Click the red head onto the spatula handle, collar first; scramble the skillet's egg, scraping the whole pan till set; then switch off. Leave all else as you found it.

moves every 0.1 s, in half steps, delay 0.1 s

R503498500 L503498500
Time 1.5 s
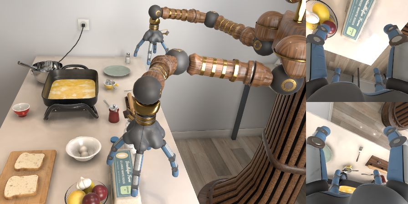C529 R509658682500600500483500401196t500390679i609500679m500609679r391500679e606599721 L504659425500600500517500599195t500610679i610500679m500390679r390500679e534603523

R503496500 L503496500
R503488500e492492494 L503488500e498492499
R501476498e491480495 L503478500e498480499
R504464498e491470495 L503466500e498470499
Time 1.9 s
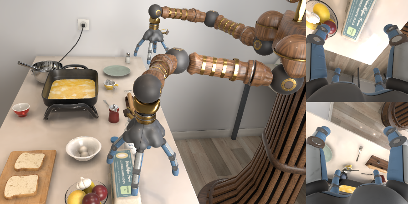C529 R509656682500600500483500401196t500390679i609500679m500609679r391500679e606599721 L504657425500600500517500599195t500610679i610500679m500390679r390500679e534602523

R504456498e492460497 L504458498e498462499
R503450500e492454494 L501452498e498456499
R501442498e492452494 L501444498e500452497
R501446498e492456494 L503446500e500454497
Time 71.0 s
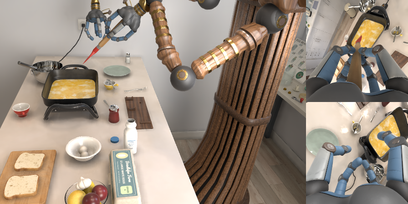C529 R418639699516588456406500467055t500463679i593500681m500537679r508500648e507549746 L455602597429570508512500599020t500520678i520500679m500480678r481500678e544620522

Ri506500499r503500496 B488450546
Ri506500498r503500496 B488451545
Ri506500498r503500496 B488453543
Ri506500498r503500495 B489456540
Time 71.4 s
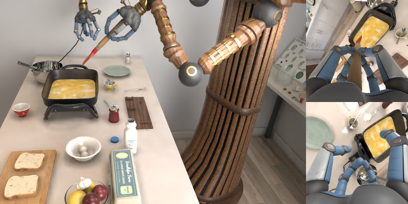C529 R403639691522588458411500454055t500463679i600500680m500537679r511500643e485549750 L455601595428570498497500600020t500520678i520500679m500480678r481500678e554620534

Ri506500498r503500495 B490459537
Ri506500498r503500495 B491463533
Ri506500498r503500495 B492468529
Ri506500498r503500495 B493473525
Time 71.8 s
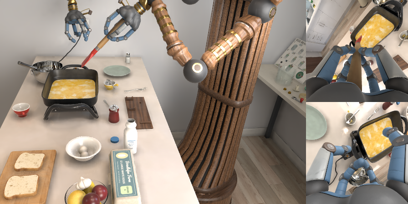C529 R392639683527588461417500444055t500463679i607500677m500537679r515500637e467549752 L454602594429570489486500599020t500520678i520500679m500480678r481500678e560620545

Ri506500498r503500495 Lt499483490i470499481m500528482r528501483 B494478520
Ri506500497r502500495 B495484515
Ri506500497r502500495 B497490509
Ri506500497r502500495
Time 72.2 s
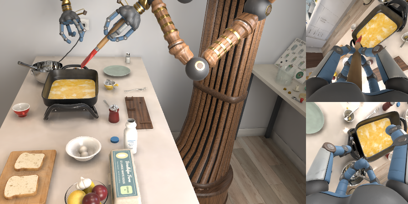C529 R387639679529588463421500438055t500463679i614500675m500537679r518500631e457549752 L454602594430570485479500598020t500520678i520500679m500480678r481500678e563621551

Ri506500497r502500495
Ri506500497r502500495
Ri506500497r502500495
Ri506500497r502500495
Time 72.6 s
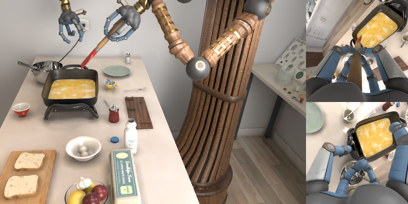C529 R386639678529588463422500438055t500463679i621500671m500537679r520500625e456549752 L454602593430570485479500598020t500520678i520500679m500480678r481500678e563620552

Ri506500497r502500495
Ri506500497r502500495
Ri505500497r502500496
Ri505500496r502500496
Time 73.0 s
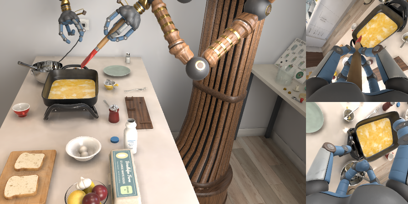C529 R386639678529588463422500438055t500463679i629500668m500537679r523500619e456549752 L454602594430570485479500598020t500520678i520500679m500480678r481500678e563620552

Ri505500496
R504498501i505500496r502500496 L503498500
R500506507i503500498 L495506496
R495518516r501500498 L483516492500502500500
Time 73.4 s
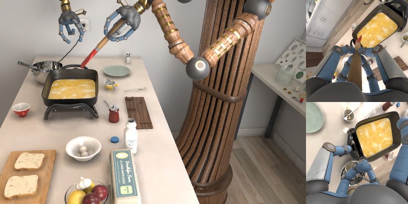C529 R386639678529588463422500438055t500463679i635500663m500537679r525500615e456549752 L454602593430570485479500598020t500520678i520500679m500480678r481500678e563620552

R488534529500502500500 L467532484497504500500
R480550540i502500499 L454546477497504500500
R475558546500502500500e487548480 L447554474497504500500e504504501
R476558547e487548475 L442554473497504500500
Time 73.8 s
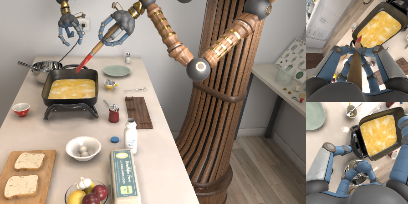C529 R383646684529588463421500439055t500463679i636500663m500537679r526500613e455555751 L446609590430570485481502598020t500520678i520500679m500480678r481500678e564622552

R476556547502502501500i502500499e489548474 L442554471499504502500e498500503
R480552543e490546470 L444554472499504502500
R487536533500502503500i502500499 L448550473497504500500
R494524521i502500499 L453550476497506500500
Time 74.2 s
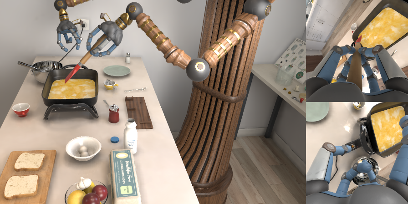C529 R376659695529588462420500440055t500463679i639500661m500537679r526500613e453565748 L432621584430570486484503599020t500520678i520500679m500480678r481500678e564622553

R498508509502502501500 L463534482
R503500502 L479520489
R504496501502500501500 L492508494
hold
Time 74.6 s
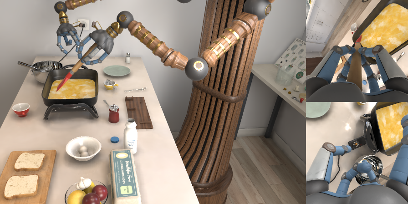C529 R375663697528588462420500441055t500463679i641500660m500537679r526500613e453568747 L423631580431571487486505599020t500520678i520500679m500480678r481500678e562622554

hold
hold
Lt499483490i470500481r528500482
hold
hold
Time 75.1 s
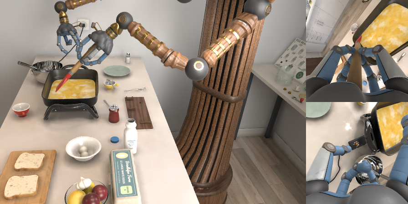C529 R375663698528588462420500440055t500463679i641500660m500537679r526500613e453567747 L423631580430570487486505599020t500520678i520500679m500480678r481500678e562622554

L502496501
hold
hold
hold
R508506496 Lt499483490
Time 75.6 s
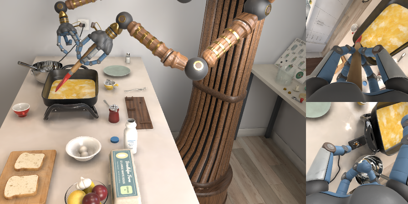C529 R375663697528588462420500440055t500463679i641500660m500537679r526500613e453567747 L422631580430570487486505599020t500520678i520500679m500480678r481500678e562622555

R510520490 Lt499483490
R515538484 Lt499483490r528499482
R520552480 Lt499483490
R523560477e494538478 Lt499483490m500529481
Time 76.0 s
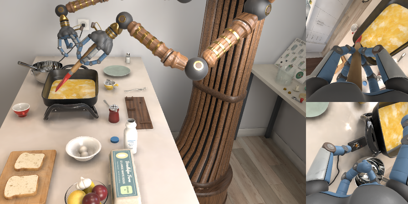C529 R377670695528588462420500440055t500463679i641500660m500537679r526500613e453570746 L422631580430570487486505599020t500520678i520500679m500480678r481500678e562622555

R523560477e494536475 Lt499483490
R519550479 Lt499483490
R517538485 Lt499483490
R515530487 Lt499483490
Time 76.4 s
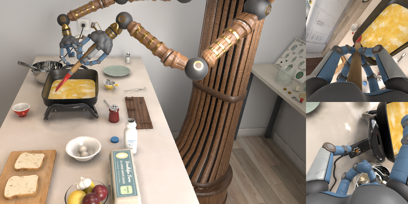C529 R380683690528588462420500440055t500463679i641500660m500537679r526500613e454577744 L422631580430570487486505599020t500520678i520500679m500480678r481500678e562622555

R514526488 Lt499483490
R513522490 Lt499483490
R509516492 Lt499483490
R506508495 Lt499483490r528500482
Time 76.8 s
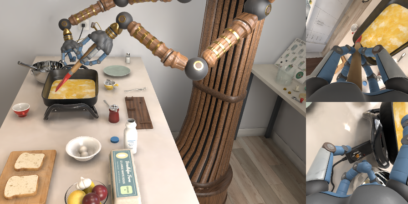C529 R382689688528588462420500440055t500463679i641500660m500537679r526500613e454581743 L422631580430570487486505599020t500520678i520500679m500480678r481500678e562622555

Lt499483490
Lt499483490
Lt499483490
Lt499483490
Lt499483490
Rt500513500m500491501 Lt499483490
Lt499483490
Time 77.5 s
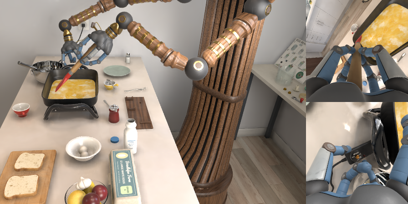C529 R383690687528588462420500440055t500463679i641500660m500537679r526500613e454582743 L422631580430570487486505599020t500520678i520500679m500480678r481500678e562622555

Rm500490500 Lt499483490i470501481
Rt500504500m500493499 Lt499483490
Rt500506499m500490497 Lt499483490
Rt500508498m500485495 Lt499483490i470500481
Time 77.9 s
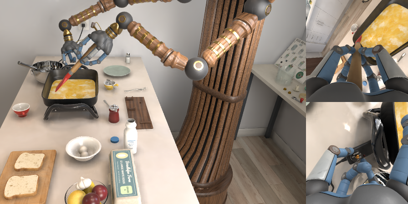C529 R383689687528588462420500441038t500473680i641500660m500530681r526500613e454582743 L422631580430570487486505599020t500520678i520501679m500480678r481500678e562622555

Rt500512495m500483493 Lt499483490
Rt500514492m500486494 Lt499483490
Rt500512492m500486493 Lt499483490
Rt500511493m500486492 Lt498483490
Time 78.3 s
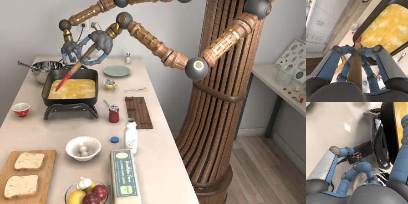C529 R383689688528588462420500440032t500474680i641500660m500525680r526500613e454582743 L422631580430570487486505599020t500520678i520500679m500480678r481500678e562622555

Lt498483490
Lt498483490
Lt498483490
R504496501500506500500 Lt498483490
R506496499500516500500e504496508 Lt498483490
R507496500499530502500 Lt498483490
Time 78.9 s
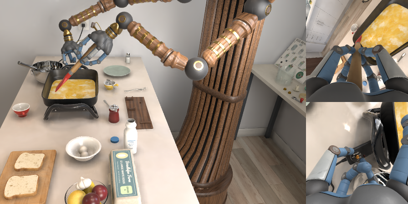C529 R383690687528588462419500442032t500474679i641500660m500525679r526500613e454582744 L422631580430570487486505599020t500520678i520500679m500480678r481500678e562622555

R507496500499544502500 Lt498483490
R509496502500554500500e527488551 Lt498483490
R509496502500556500500e525482547 Lt498483490
R507496500499554502500e523480543 Lt498483490
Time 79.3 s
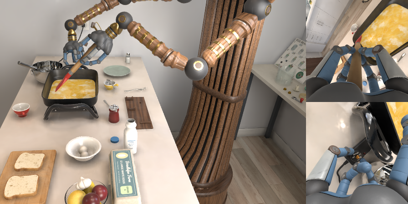C529 R383690688514589456405500470032t500474679i641500660m501525679r526500613e459578755 L422631580430570487486505599020t500520678i520500679m500480678r481500678e562622555

R507496500499554502500 Lt498483490
R508496499499554502500 Lt498483490
R508496499497554500500e503462515 Lt498483490
R507496498498554499500 Lt498483490
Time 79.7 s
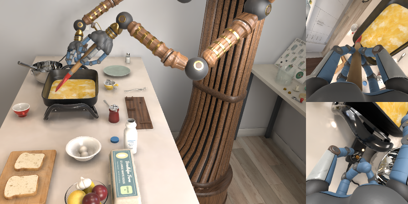C529 R383690688494589454401500511032t500475679i641500660m500526679r526500613e465571765 L422631580430570487486505599020t500520678i520500679m500480678r481500678e562622555

R507496498500554500500 Lt498483490
R507496498500546500500 Lt498483490
R507496498500536500500e477448465 Lt498483490
R506496499500524500500 Lt498483490
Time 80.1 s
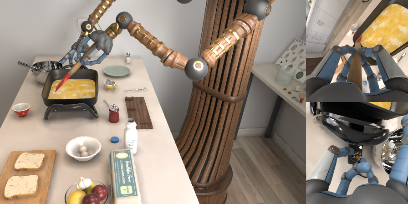C529 R384690687477588459413500549032t500475679i641500660m501526679r526500613e462556762 L422631580430570487486505599020t500520678i520500679m500480678r481500678e562622554

R504496498 Lt498483490
Lt498483490
Lt498483490
Lt498483490
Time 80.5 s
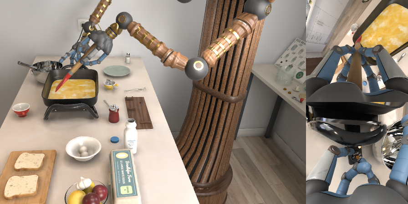C529 R384690687473588462418500558032t500475679i641500660m500526679r526500613e459550758 L422631580430570487486505599020t500520678i520500679m500480678r481500678e562622555

Rt500486498m500509499 Lt498483490
Rt500488497 Lt498483491
Rt500487497m500509499 Lt498483491
Rt500493501m500509501 Lt498483490
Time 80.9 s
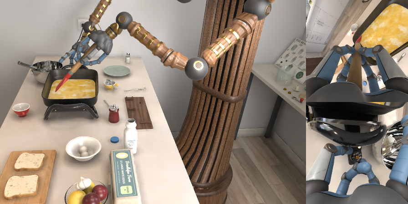C529 R384690687473588462418500558046t500466676i641500660m500531677r526500613e459550758 L422631580430570487486505599020t500520678i520501679m500480678r481500678e562622555

Rt500499503m500505501 Lt498483490r528499482
Rt500502503m500502501 Lt498483490
Lt498483490
Lt498483490
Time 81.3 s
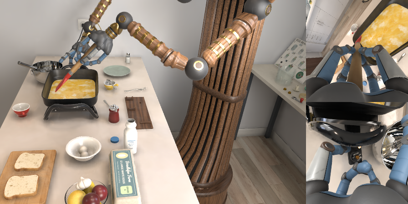C529 R384689687473588462418500558058t500461678i641500660m500538678r526500613e459550758 L422631580430570487486505599020t500520678i520501679m500480678r481500678e562622555

Rt500501500 Lt498483490
Lt498483490
Lt498483490
Lt498483490
Lt498483490
R506492502e502510504 L503502500t498483490
R506486505e505508509 L497512498500502500500t498483490
R510476510e514502521 L488528493t498483490
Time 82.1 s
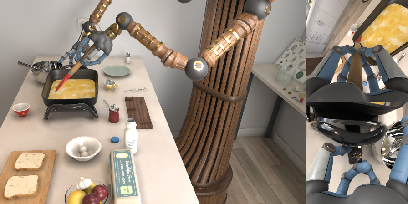C529 R384689688473588462418500558055t500463679i641500660m500538678r526500613e460550758 L422632580430570487486505599020t500520678i520501679m500480678r481500678e562622555

R515464514e521500531 L479546489501500498500t498483490
R517456518e528500539 L474558488501500498500t498483490m501528482
R517454518e528496536 L476554489500502500500t498483490
R513460515e521494526 L482544491500502500500t498483490
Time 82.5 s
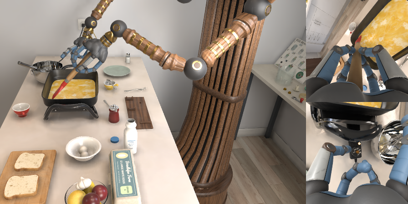C529 R386681691473588462418500558055t500463679i641500660m500538678r526500613e464547765 L416643578431572488487504599020t500520678i520501679m500480678r481500678e561623557

R511470509e512494514 L489534494t498483490m500528482
R509484505e505502506 L497528498t498483490
Re502512504 L498524499t498483490
R503496500 L500516497t498483490
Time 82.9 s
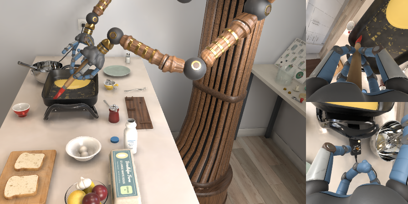C529 R388676693473588462418500558055t500463679i641500660m500538678r526500613e468543768 L413651577431572489488504599020t500520678i520501679m500480678r481500678e561623558

Lt498483490
Lt498483490
L498508496t498483490
Lt498483490
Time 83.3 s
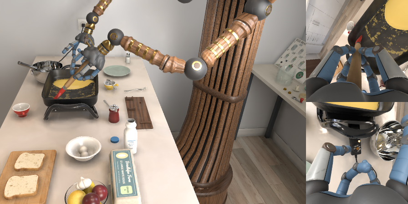C529 R388676693473588462418500558055t500463679i641500660m500538678r526500613e468544769 L414651577431571489488504599020t500520678i520501679m500480678r481500678e561624559

Lt498483490
Lt498483490
R501500498 Lt498483490
Lt498483490
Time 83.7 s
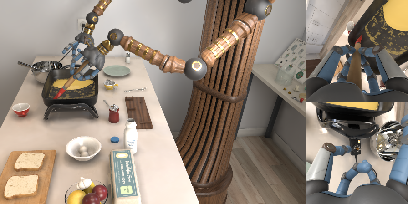C529 R388676693473588462418500558055t500463679i641500660m500538678r526500613e468544769 L414651577431571489488504599020t500520678i520501679m500480678r481500678e561624559

Lt498483490
Lt498483490
Lt498483490
Lt498483490
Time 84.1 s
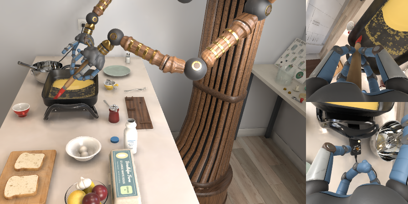C529 R388676693473588462418500558055t500463679i641500660m500538678r526500613e468544769 L414651577431571489488504599020t500520678i520501679m500480678r481500677e561624559

Lt498483490
L507506498498498499500t498483490
L517502501497496498500t498483490
L538496506499496494500t498483490r528500482e509504495
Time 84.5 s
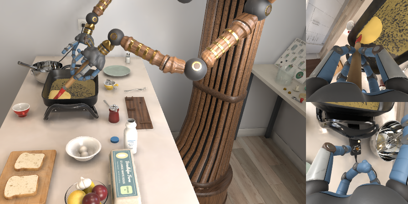C529 R388676693473588462418500558055t500463679i641500660m500538678r526500613e468544769 L414652577431572488487504599020t500520678i520501679m500480678r481500678e561624559

L563486510502498491500t498483490e518508486
L580478514501500488500t498483491e521512486
L589476515502500484500t498483491e517508488
L582472515504500475500t498483490e499488489
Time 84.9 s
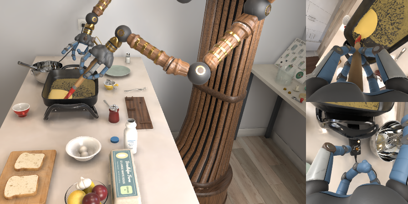C529 R388676693473588462418500558055t500463679i641500660m500538678r526500613e468544769 L428649579437576488487505599020t500520678i520501679m500480678r481500678e566628556

R502498501 L566468513506500469500t498483490e475466491
L548468509506500466500t498483490
L534472508506500466500t498483490i471500482
L518472519506500469500t498483490
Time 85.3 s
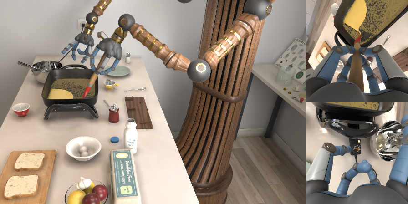C529 R388676693473588462418500558055t500463679i641500660m500538678r526500613e468544769 L441644582454588491488504599020t500520678i520501679m500480678r480500678e565624553

L506476535505500474500t498483490
L501480544503500487500t498483490
L500486546500500503500t498483490
L494506528497500518500t498483490
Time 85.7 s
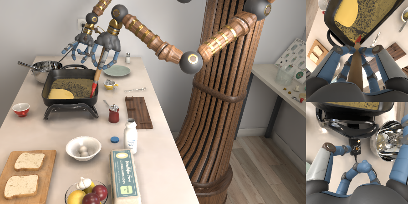C529 R387676693473588462418500558055t500463679i641500660m500538678r526500613e468544769 L442640590466594493488503599020t500520678i520501679m500480678r481500678e555616557

L484526505494500531500t498483490e532540497
L466536492494500538500t498483490
L447540487494500538500t498483490
L427538484493500532500t498483490
